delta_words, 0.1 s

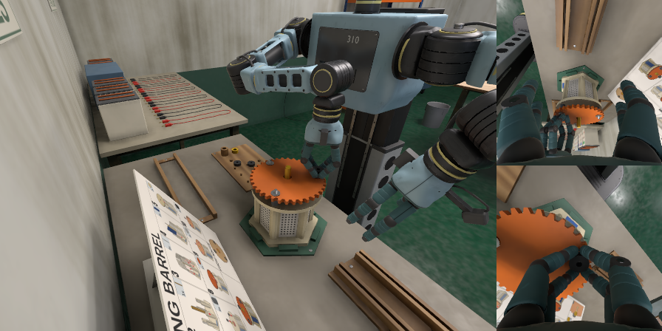R 173 349 525, 1 100 -3, 96 -2 -26, 0, tips 18 -8 131, 19 8 130, -19 9 131, -19 -7 131. L 243 323 350, -27 91 32, -76 0 -65, 112, tips 19 66 131, 19 -66 131, -19 -66 131, -19 66 131. Base. Camera 538, 0 54 84, 100 1 0

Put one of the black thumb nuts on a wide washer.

R right 0 cw 20 open 1t499500500i500500500m500499499r500499501 L right 0t500499500i500500500m500500500r500500500 B500500500
